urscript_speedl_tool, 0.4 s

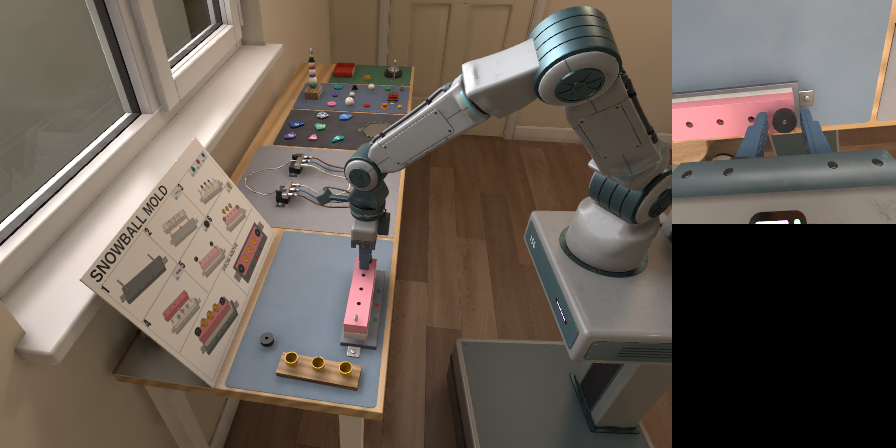R 45 667 683, 0 100 0, 18 0 98, 36. Base. Camera 740, -2 64 76, 100 3 0

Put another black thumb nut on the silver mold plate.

speedl(in_tool([0.054, -0.065, -0.054, 0.00, -0.03, -1.13]), a=5)
rq_move(172)
set_base([0.000, 0.000, 0.000])
